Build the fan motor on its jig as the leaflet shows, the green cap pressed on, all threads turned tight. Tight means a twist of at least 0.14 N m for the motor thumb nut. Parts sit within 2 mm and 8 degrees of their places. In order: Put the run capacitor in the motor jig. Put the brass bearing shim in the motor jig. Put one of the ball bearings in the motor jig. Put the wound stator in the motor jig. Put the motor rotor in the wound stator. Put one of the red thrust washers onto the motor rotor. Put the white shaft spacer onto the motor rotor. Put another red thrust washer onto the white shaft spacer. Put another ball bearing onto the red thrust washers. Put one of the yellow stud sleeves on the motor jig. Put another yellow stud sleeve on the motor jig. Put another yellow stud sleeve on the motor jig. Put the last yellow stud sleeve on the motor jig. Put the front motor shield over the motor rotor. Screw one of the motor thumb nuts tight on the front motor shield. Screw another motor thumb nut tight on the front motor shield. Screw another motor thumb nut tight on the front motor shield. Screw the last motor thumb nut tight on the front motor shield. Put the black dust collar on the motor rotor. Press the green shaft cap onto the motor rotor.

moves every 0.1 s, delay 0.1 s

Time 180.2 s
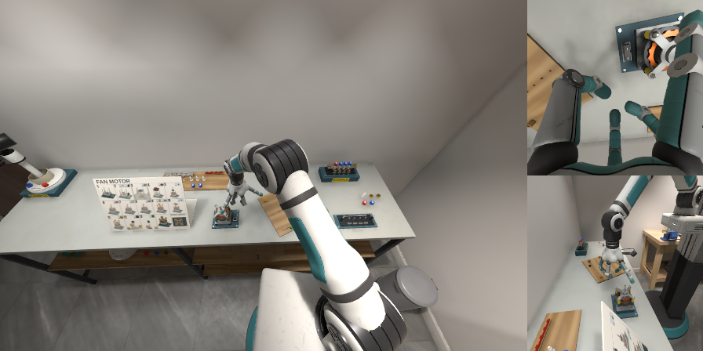C550 R475707387500600500452500588030t500477632i611464631m514518632r486519632l390464632e513576321

R545507520l496499497
R544511520500499500500
R542516519
R538525517
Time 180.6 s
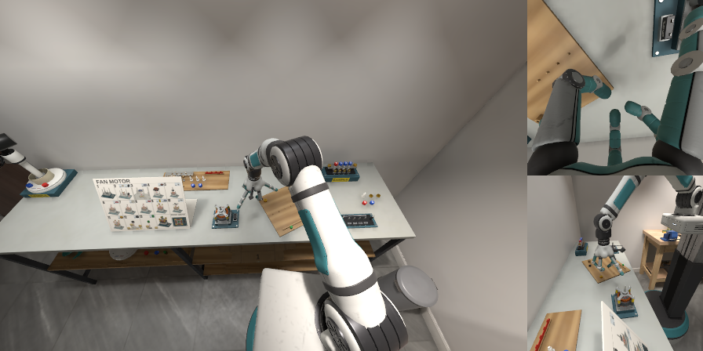C550 R491712395500600500451500587030t500477633i612463629m514518632r486519632l388464630e520578326

R532532514
R522535509
R512532504
R505524501
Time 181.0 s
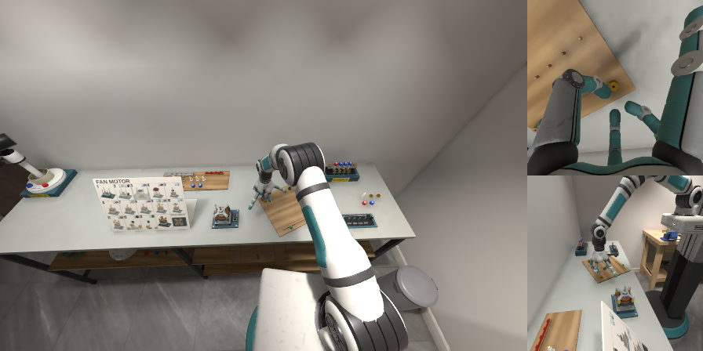C550 R503727401500600500451500587030t500477633i613463629m514518632r486519632l387463629e526590334

R502515500
R501507499
hold
hold
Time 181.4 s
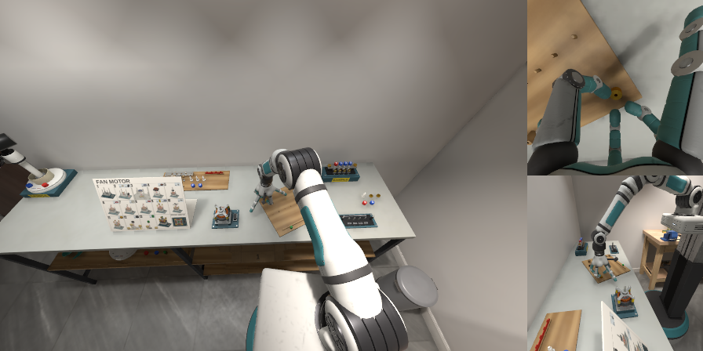C550 R504732401500600500451500587030t500477633i613463629m514518632r486519632l387463629e525594335

hold
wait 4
R500507499
R500515499
R500515499
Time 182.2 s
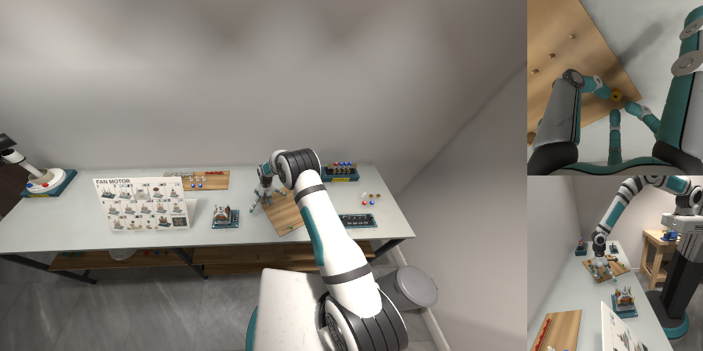C550 R504734401500600500451500587030t500477633i613463629m514518632r486519632l387463629e525595335

R500508499
R501503498
hold
R501499499
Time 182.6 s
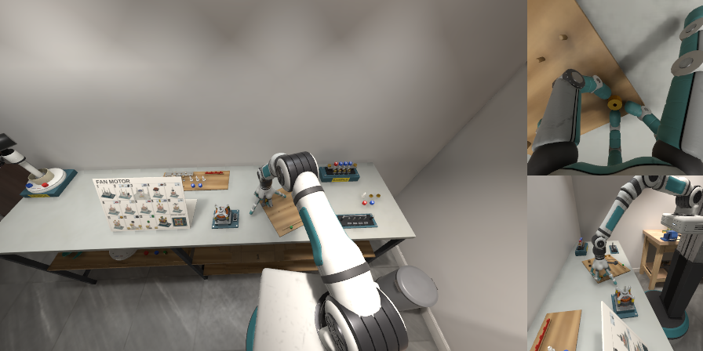C550 R504738401500600500451500587030t500477633i613463629m514518632r486519632l387463629e525599336

hold
Rt500502500m499499500r501499500
Rt500505500m497497500r503496500
R501499499
Rt500505500m497497500r503496500
Rt500505500m498496500r503496500
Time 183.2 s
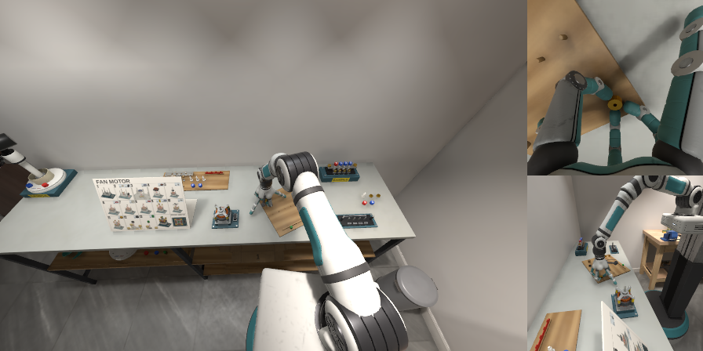C550 R503738401500600500451500587024t500481633i613463629m512516632r488516633l387463629e525599336

Rt500505500m498496500r503496500
Rt500499500m498496500r501500500
Rt500502498i499501501m499499499r501498498l501500501
Rt500505495i495502505m498497496r502496496l505501504
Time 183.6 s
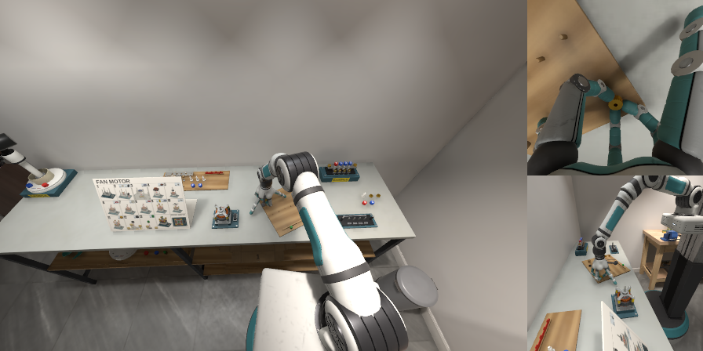C550 R503738401500600500451500587018t500484634i613463629m510514633r490514633l387463629e525599336

R501498499t500507495i494502505m497497496r503496496l506502505
R500496499t500505497i494502505m498498498r502497498l506502505
R500490499i494502505l506502505
R498483498500499500500i494502505m498497498l506502505
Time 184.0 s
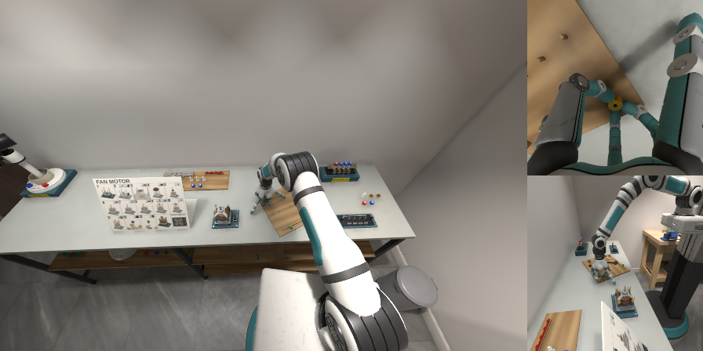C550 R503738401500600500451500587016t500485632i607465634m510514632r490513632l392465633e525598336

R490472495500495500500i494502504l506502504
R479465492500490500500i494502504l506502504
R467467488500483500500i494502504l506502504
R458474485499478500500i493502504l507502504
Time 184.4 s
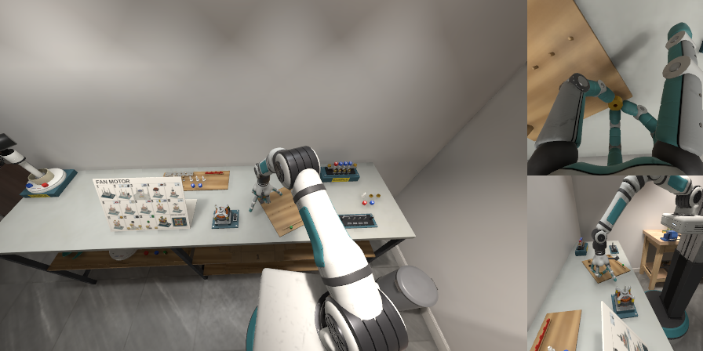C550 R498727399500600500444500583017t500485632i600467639m510514632r490514632l399467638e523590333

R454480484499473500500r503496497l507502504
R453483484500470500500l507502504
R453483484500469501500t500505497i496501502l506502503
R453482483500468501500i496501502m497496497r503495497
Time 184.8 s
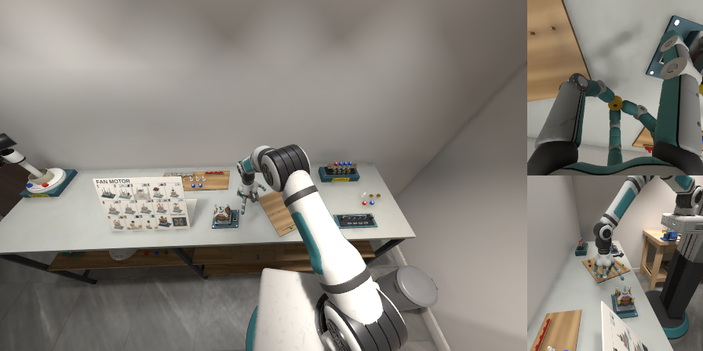C550 R479718393501600500417501555017t500485632i594469643m510514632r490514632l407469643e514585327

R454483483500469500500t500506496m497495496r504495496
R453483484500470500500i497501501
R453483484500472500500
R454484484500475501500m497496497
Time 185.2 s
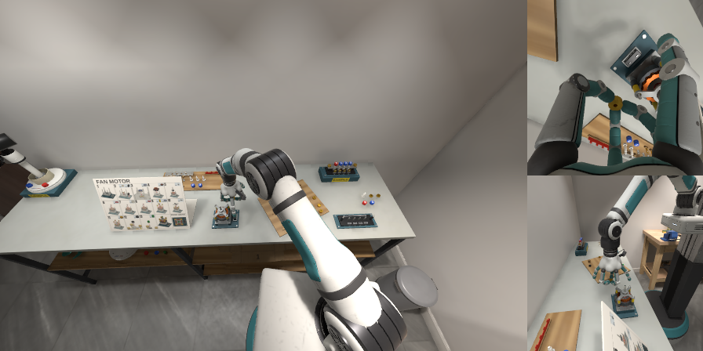C550 R458711386501600500401501511016t500485632i590470645m510514632r490513632l411471645e505584321

R458490485500480501500
R466497487500486500500t500505497m498497498r502496497
R480505492500493500500t500504498r502496498
R494509497t500504497
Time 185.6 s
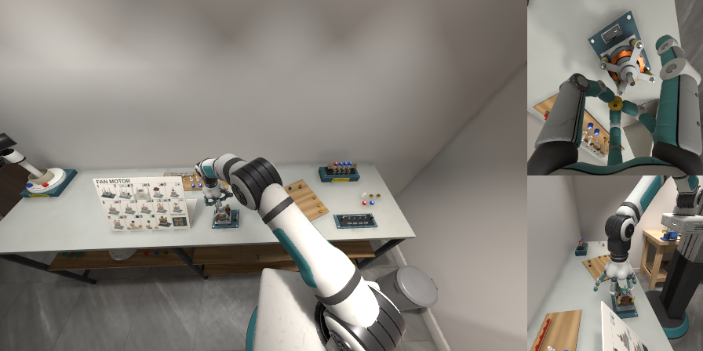C550 R440707380501600500402501481016t500485632i589471645m510514632r490513632l411471645e497588316

R501506499r502497498
R502502499500500501500
hold
hold
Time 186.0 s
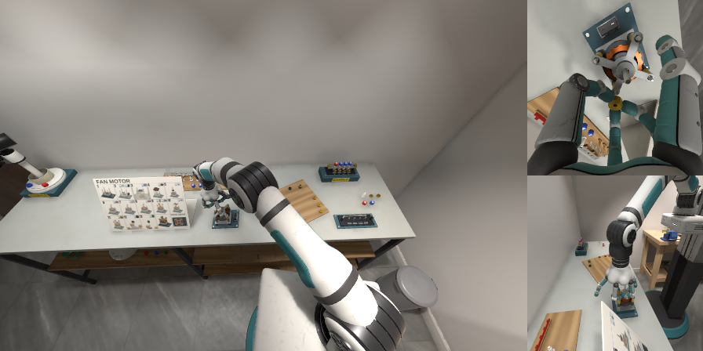C550 R438710380500600500402500479016t500485632i589471645m510514632r490513633l411471645e496590316

hold
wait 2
R501501499
R500503499
R500505499
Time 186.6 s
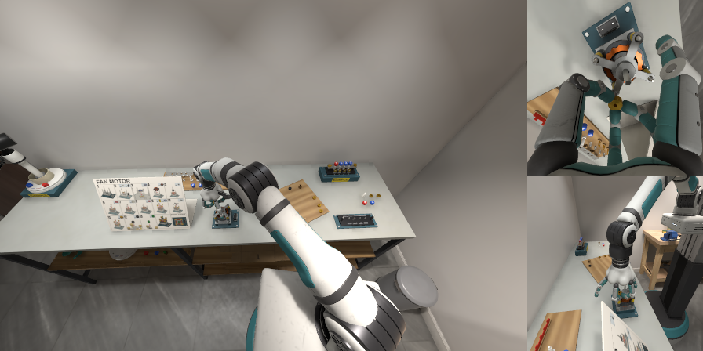C550 R438711380500600500402500479016t500485632i589471645m510514632r490513633l411471645e496591317

R500504499
R501504499
R502504499
R502505499
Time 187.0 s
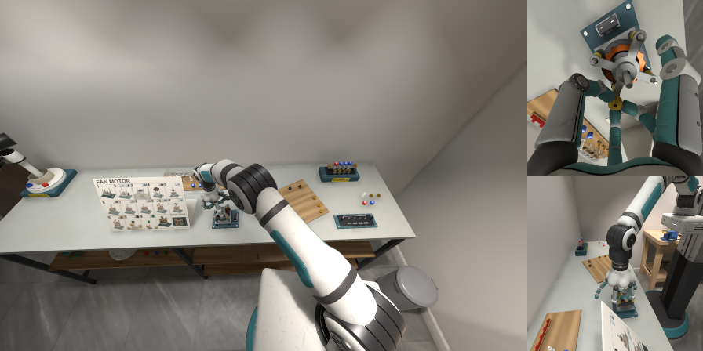C550 R438714380500600500402500479016t500485632i589471645m510514632r490513633l411471645e495593317

R501505499
hold
hold
R501499499t500505497r503496497
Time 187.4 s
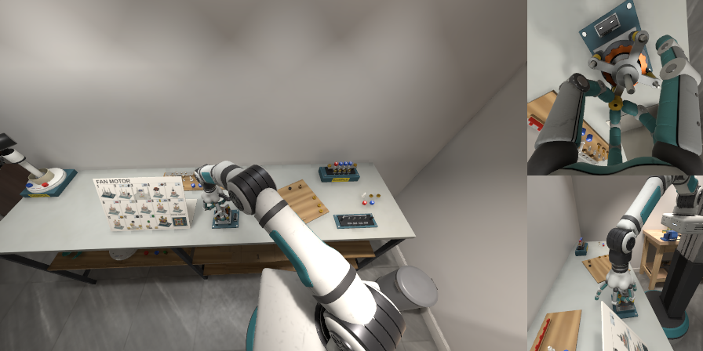C550 R438715380500600500402500479016t500485632i589471645m510514632r490513632l411471645e495594317

Rt500504497m498497498r502496497
Rt500503498m498498499r502497498
R500498498t500501500m499499500r501499500
Rt500499500m500501500r500501500
Rr499501500
R501499498t500499499m501501499
Rm501501500r499501500
Rt500497500m502503500r498503500
Rt500497500m501502500
R501498498500498500500m501501500r499502500
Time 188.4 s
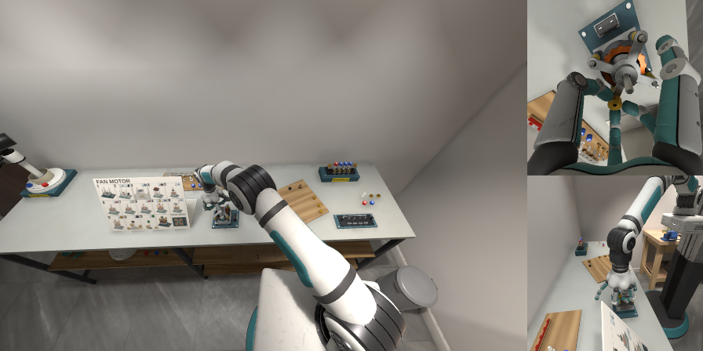C550 R438715380500600500402500479021t500482632i589471645m511515632r489515632l411471645e495594317

R501498499500487500500i510497495l490497495
R501498499500474500500i513496492l487496492
R501498499500468500500i513496492l487496492
R500498499500468500500i513496491m500501501l487496491
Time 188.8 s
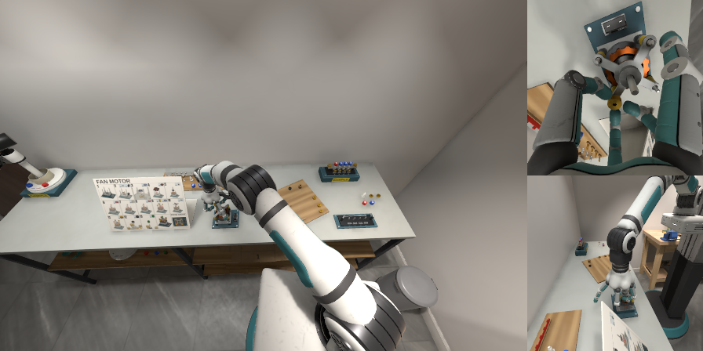C550 R438715379500600500408500460025t500480632i595469642m512516632r488517632l404469641e495594317

R493498501500468500500
R486499502500470500500i508498494l492498494
R484498497500482500500i506498495l495498495
R487497492
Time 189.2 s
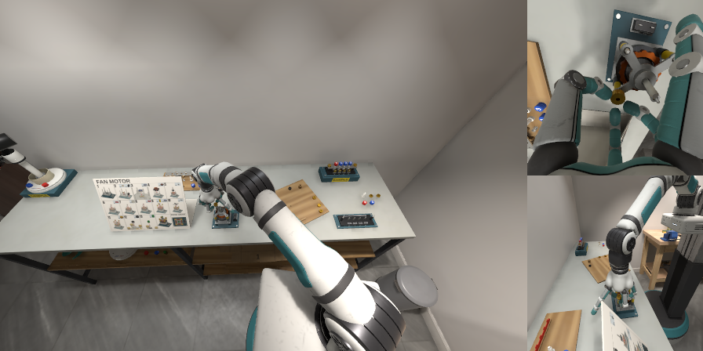C550 R434715380500600499437500422025t500479632i608465633m512517633r488517632l391465633e494597317

R496497490501501501500
R505498493501505501500l498500499
R508499499500514500500i501500499
R509500503499522499500
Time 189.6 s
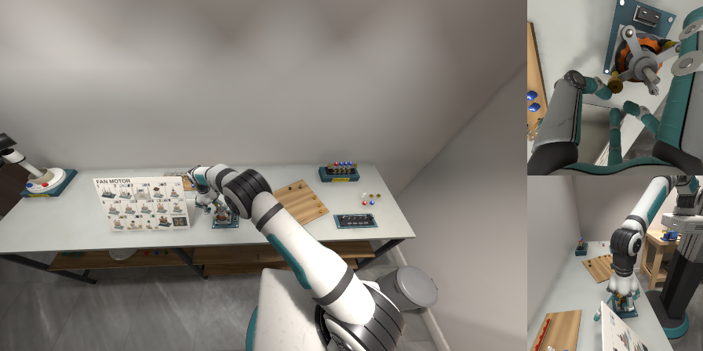C550 R432714378500600501439500421025t500479632i612464630m512517633r488517632l388463629e493596316

R511500502499526500500
R512500499500527500500t500498501
R511500494500527499500t500498501
R510501490499528499500t500498501
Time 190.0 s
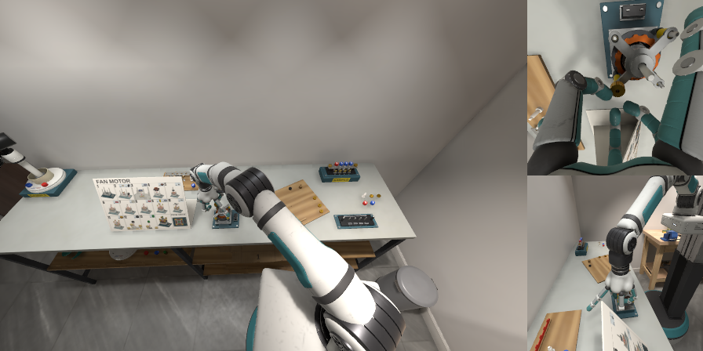C550 R434714380499600501416500446025t500480632i613464629m512517633r488517632l387464629e494596316

R505501489499528500500
R500500493500526500500
R503500494500517500500t500503498
R507499495500504500500t500504498
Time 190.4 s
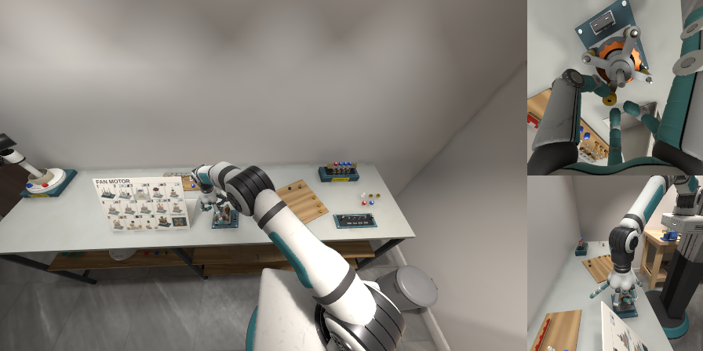C550 R436714378500600500402500482028t500476634i613464629m512517633r488517632l387464629e494594316

R505498506500481500500t500504498
R499499516500461500500t500501500
R489500508500450500500
R480499492500448500500
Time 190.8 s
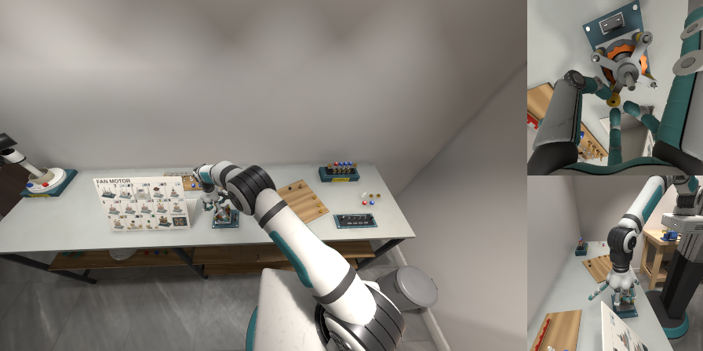C550 R437714381500600500409500459025t500479633i613464629m512517633r488517632l387464629e494595318

R486498486500465500500
R501499489500489501500
R508499498500509501500
R509499503500520500500
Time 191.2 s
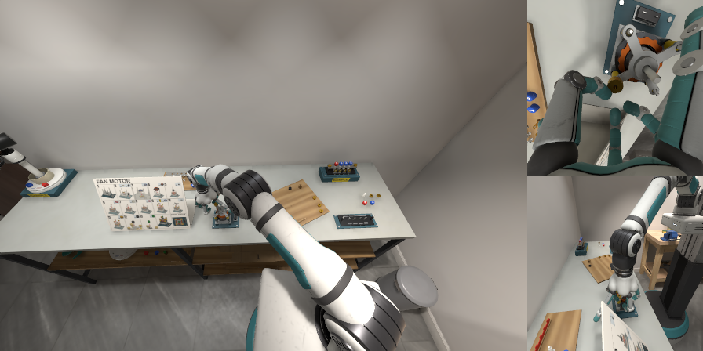C550 R432714378500600500439500420026t500479633i613464629m512517633r488517632l387464629e493596316

R510500502500526499500
R511499499500528500500t500499500
R510499495499528500500
R509500492499528499500
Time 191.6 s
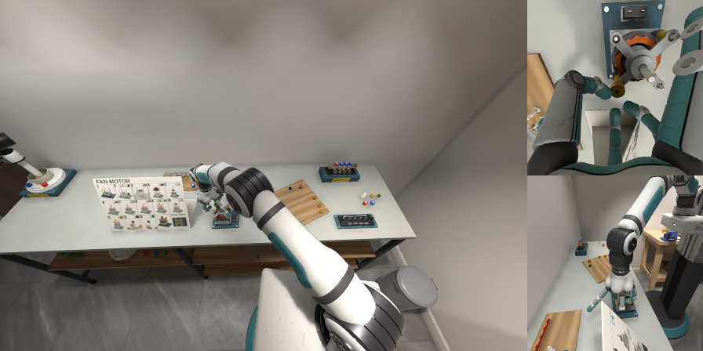C550 R434714380500600501417500444026t500478633i613464629m512517633r488517632l387464629e494596316

R503501492500528500500t500503498
R500500493500527500500
R503500493500519500500t500504497
R507499494t500505497
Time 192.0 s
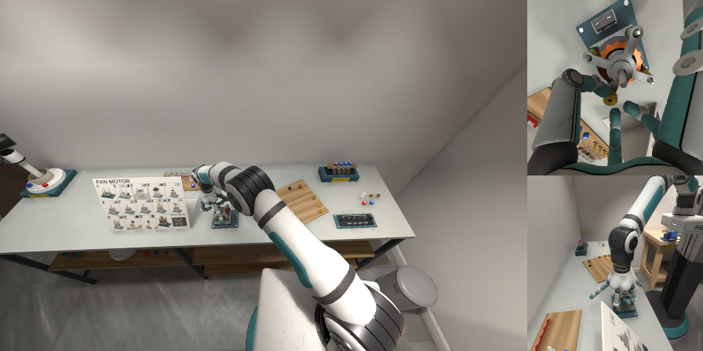C550 R436714378500600500402500481028t500476634i613464629m512517633r488517632l387464629e494594316

R505498503500486500500
R500498515500464500500t500501500
R491500511500451500500t500500501
R480499496500447500500
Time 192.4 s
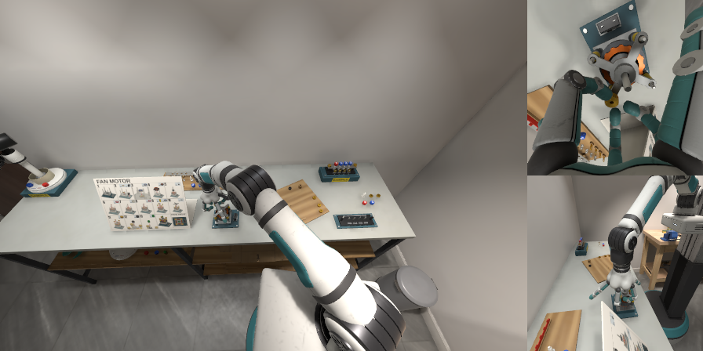C550 R437714380500600500407500463025t500480632i613464629m512517633r488517632l387464629e495595318

R484499486500461500500t500499501
R498498488
R507498496501505501500
R509499503500519501500
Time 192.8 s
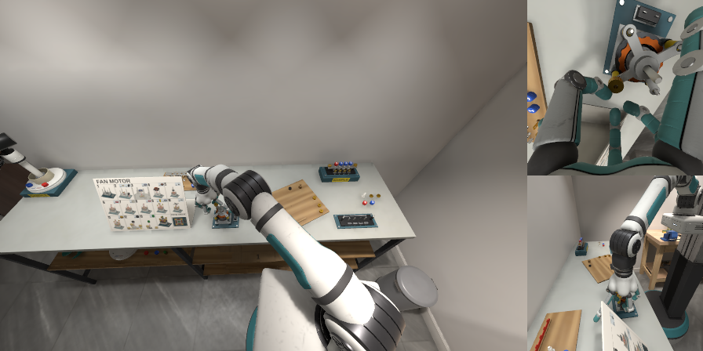C550 R432714378501600500440500420026t500479633i613464629m512517633r488517632l387464629e493597316

R509500502499519500500
hold
R505500496500503499500
R504500495500502499500
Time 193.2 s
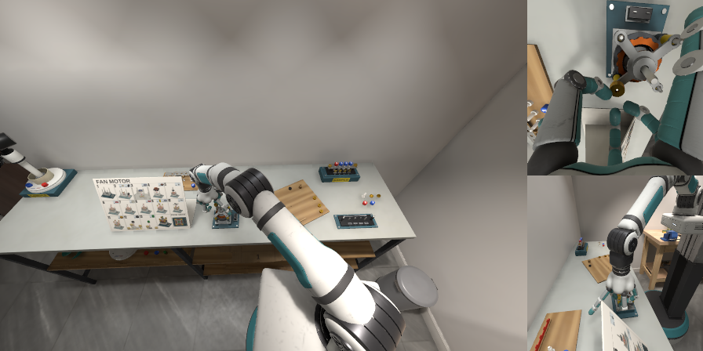C550 R433714379499600500426500433026t500479632i613464629m512517633r488517632l387464629e494596316

hold
hold
R506500496499508500500
R508500496499519500500
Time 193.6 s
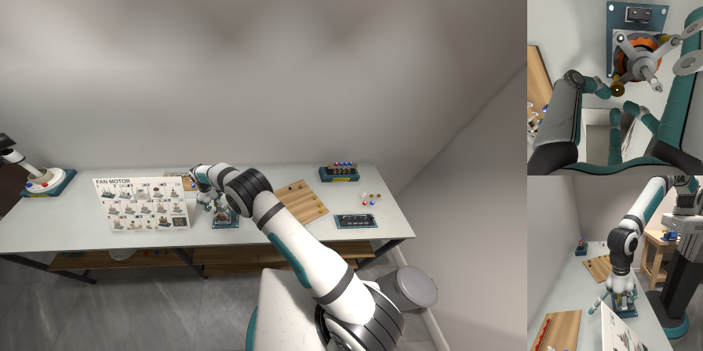C550 R433714379500600500425500434026t500478633i613464629m512517633r488517632l387464629e494596316

R509501495500526499500
R508501492500527499500
R504501492500527500500t500504498
R500501493500528500500
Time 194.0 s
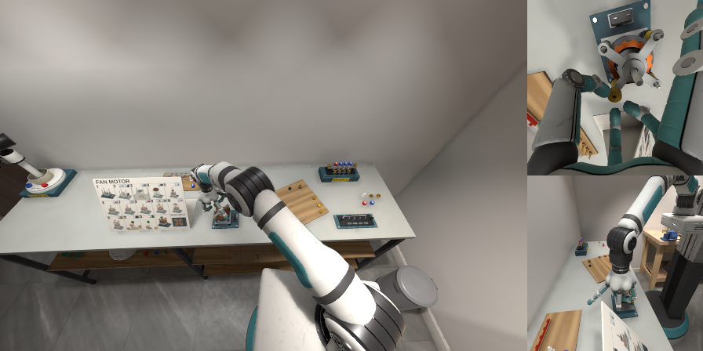C550 R435714379500600500407500464028t500476634i613464629m512517633r488517632l387464629e494594316

R502500493500522500500t500505497
R506499493500511501500t500506497
R506498501500491501500
R501498513500468500500
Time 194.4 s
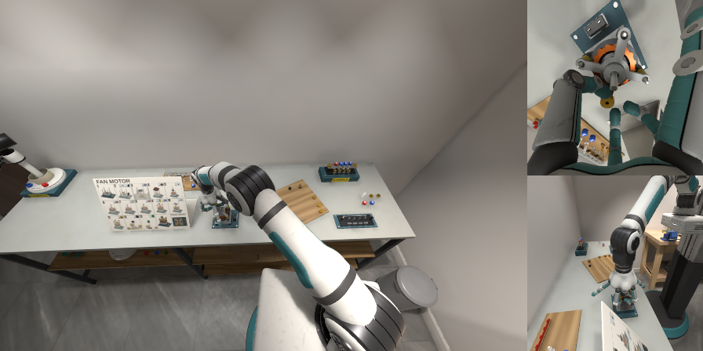C550 R437715377500600500401500488026t500479632i613464629m512517633r488517632l387464629e494592316

R493499513500453500500t500501500
R482499500500447500500t500501500
R482500488500456500500t500499500
R494499487
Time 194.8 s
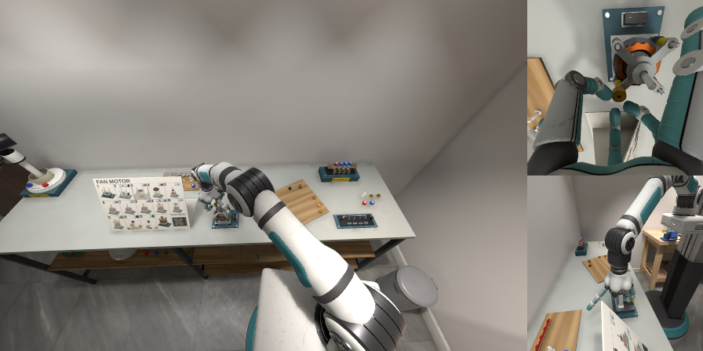C550 R432715379500600500432500426025t500480632i613464629m512517633r488517632l387464629e492598316

R506498494500502500500t500499500
R509498502500517500500
R510500503500525500500t500499501
R511500500500527500500
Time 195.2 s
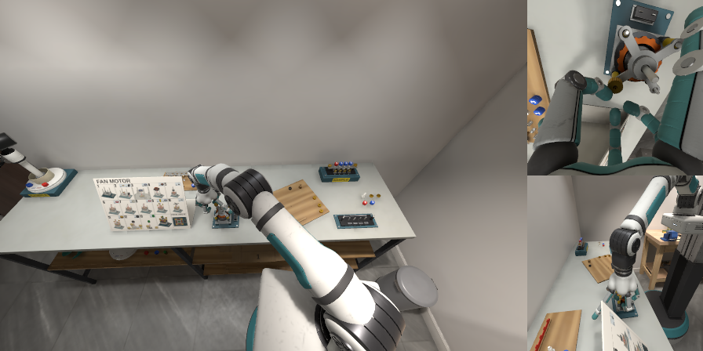C550 R432714379500600500432500427025t500481631i613464629m512517633r488517632l387464629e493596316

R511500497499527500500t500498502
R511501493499528499500t500498501
R509502489499528499500
R503502489500528500500t500501500
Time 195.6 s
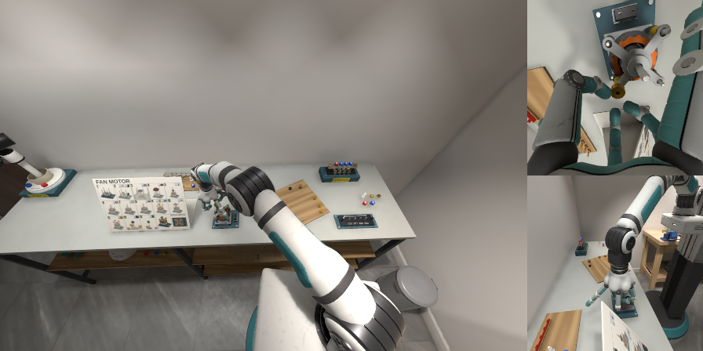C550 R436714379500600500407500463027t500476634i613464629m512517633r488517632l387464629e494594316

R501500493500523500500
R505500494500513500500t500503499
R506499499500496500500t500504498
R502498511500473500500
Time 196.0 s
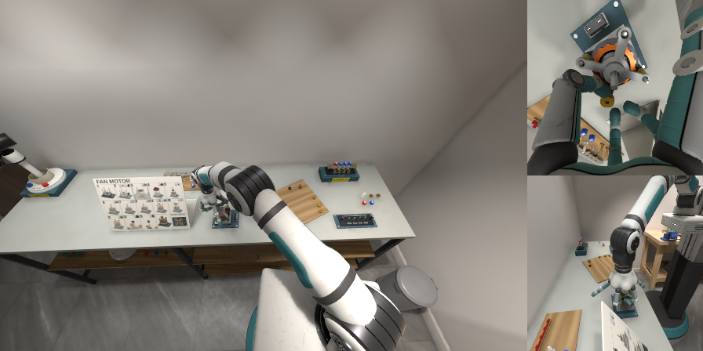C550 R437715377500600500401500487027t500477634i613464629m512517633r488517632l387464629e494593316

R496499515500456500500t500501499
R485499502500448500500
R481499488500452500500
R491499487500474500500
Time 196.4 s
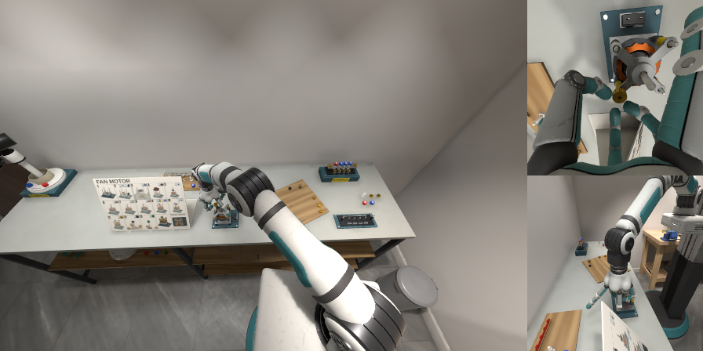C550 R434715380500600500423500436025t500479632i613464629m512517633r488517632l387464629e493598317

R505499492500498500500
R509498500500515501500
R509499503500524500500t500499500
R510500501500527500500
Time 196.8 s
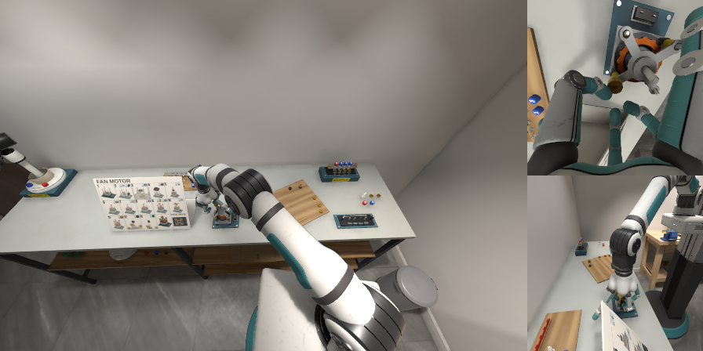C550 R432714378500600500433500426025t500480632i613464629m512517633r488517632l387464629e493596316

R511500498500527500500
R511500494499528499500t500499501
R510501490499528499500
R503501490500528500500
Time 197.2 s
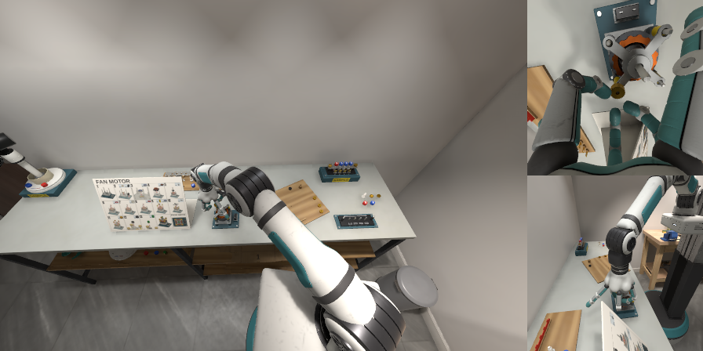C550 R435714380500600500410500456027t500476633i613464629m512517633r488517632l387464629e494595316

R500500493500524500500t500503499
R504500494500515500500t500504498
R507499497500501500500
R504498508500477500500t500504498
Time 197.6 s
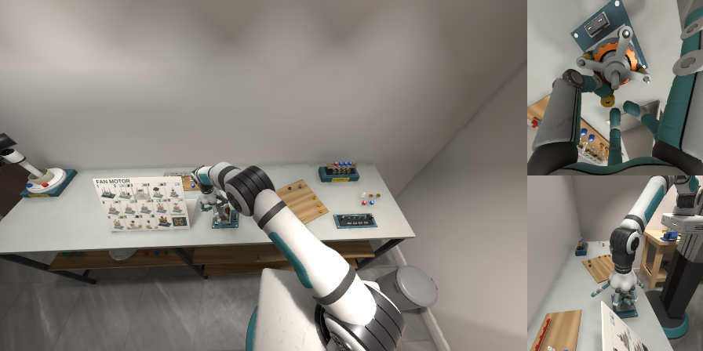C550 R437715377500600500401500487026t500478633i613464629m512517633r488517632l387464629e494593316

R497499515500458500500t500501500
R486499505500449500500
R480499490500450500500t500499500
R489498486500469500500
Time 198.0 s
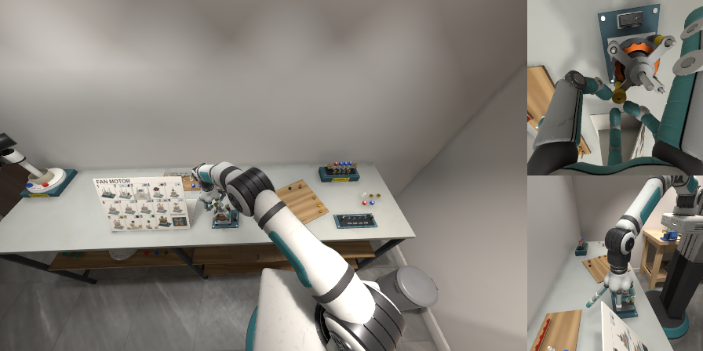C550 R433715380500600500427500432026t500479633i613464629m512517633r488517632l387464629e492598316

R503499491500493500500
R509498500500512501500
R509499503500523500500
R510500502500527500500
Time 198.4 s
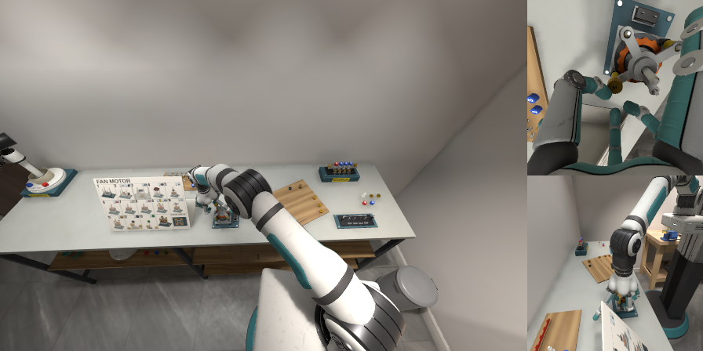C550 R432714378500600500435500424026t500479632i613464629m512517633r488517632l387464629e493596316

R511500498500527500500
R510500494499528500500
R508501491499526499500t500501500
R503501493500517500500
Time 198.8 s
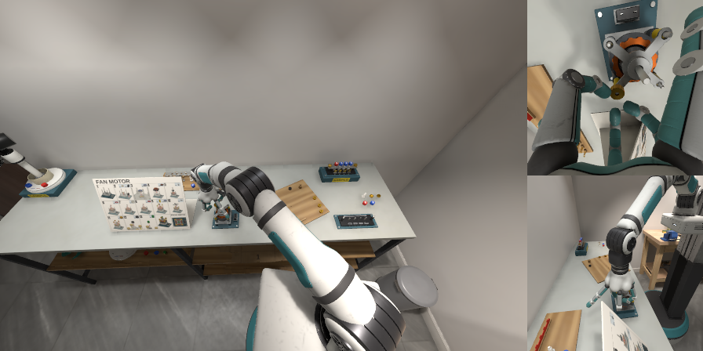C550 R435714379500600500409500459028t500476634i613464629m512517633r488517632l387464629e494595316

R500500497500507500500t500504499
R500500498t500505498
hold
R499499497500502500500t500506497
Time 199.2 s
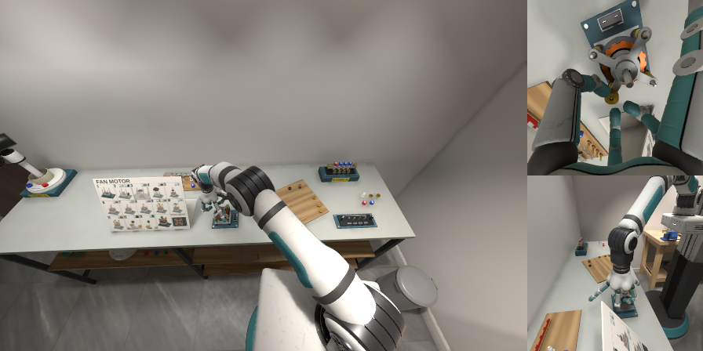C550 R436715379500600500405500468028t500476634i613464629m512517633r488517632l387464629e494595317

R499499496500511500500t500506497
R499500494500520500500t500507497
R503500492500516500500
R506499494500505501500t500507496
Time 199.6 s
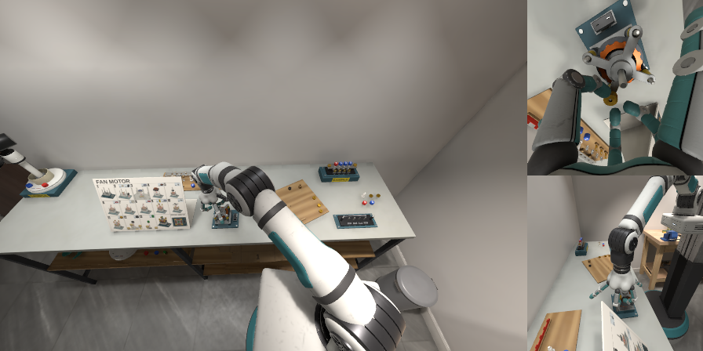C550 R436715378501600500402501482027t500477634i613464629m512517633r488517632l387464629e494594316

R503498505500482501500
R498498516500461500500
R488498510501450500500
R479499494500447500500
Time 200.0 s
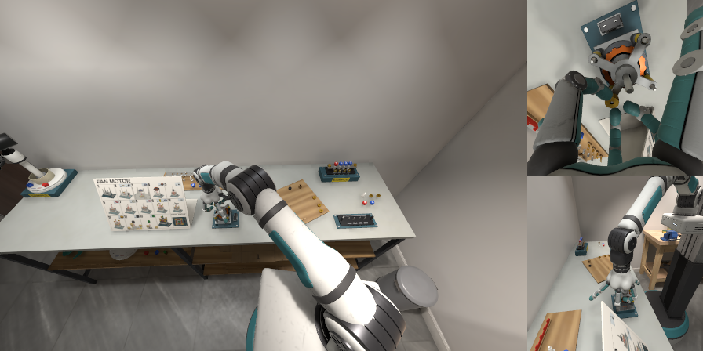C550 R437715380500600499409500460025t500481632i613464629m512517633r488517632l387464629e494596318

R485499486500464500500t500502499
R499499488500489500500t500501499
R508497498501509501500t500497502
R510499503500521500500t500496502
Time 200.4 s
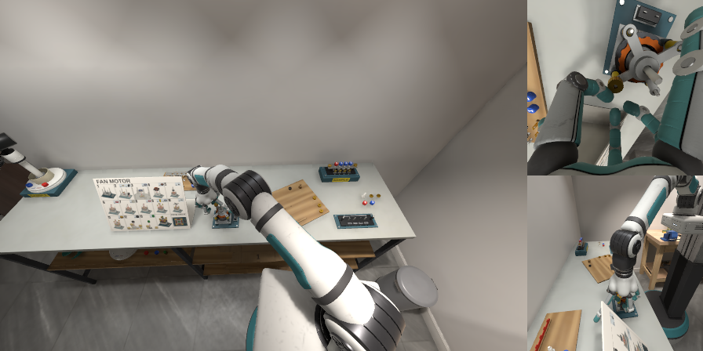C550 R432715378501600500440500420023t500483630i613464629m512517633r488517632l387464629e493597316

R510501503499526500500t500494504
R511501501499527500500t500493504
R512501497500527500500t500491505
R512501493499527499500t500491506
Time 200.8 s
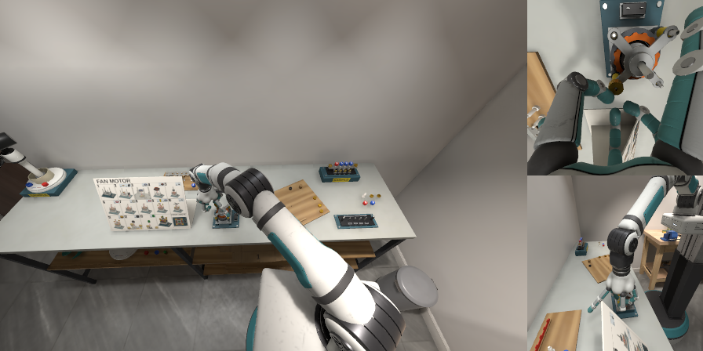C550 R434714380499600500417500444023t500484629i613464629m512517633r488517632l387464629e494596316

R511502490499519499500t500492505
R511503488498509499500t500491505
hold
R510503487498502498500t500490505
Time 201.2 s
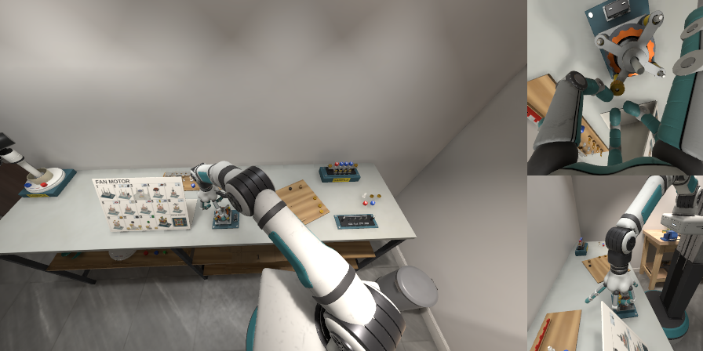C550 R434713380498600501406499466024t500482631i613464629m512517633r488517632l387464629e495594315

Rt500490506
R510503487498501498500t500489506
R508504491498486498500
R504505494499468498500t500489505
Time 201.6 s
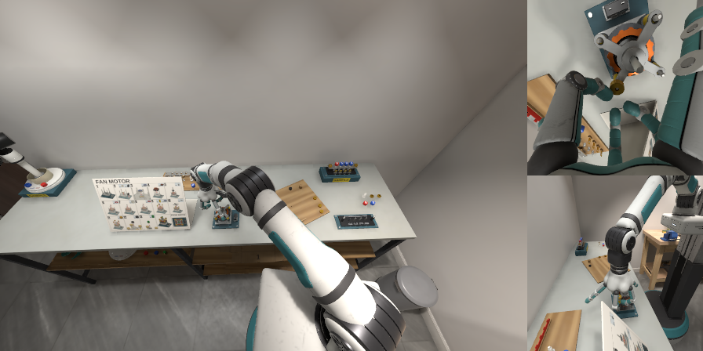C550 R434713380499600501406499466024t500481632i613464629m512517633r488517632l387464629e495594315

R502505498499472499500
R498500505t500501499
R504500505500506500500t500507497
R510500501500517500500t500508496
